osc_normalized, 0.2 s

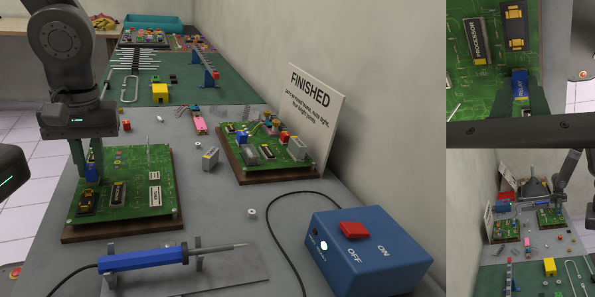R 351 61 57, 0 0 -100, -94 -34 0, 18. Base. Camera 613 -329 361, -7 86 -51, 99 12 7

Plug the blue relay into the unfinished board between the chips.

[-0.003, 0.003, -0.052, 0.000, 0.000, 0.000, 1.00, 0.000, 0.000, 0.000]
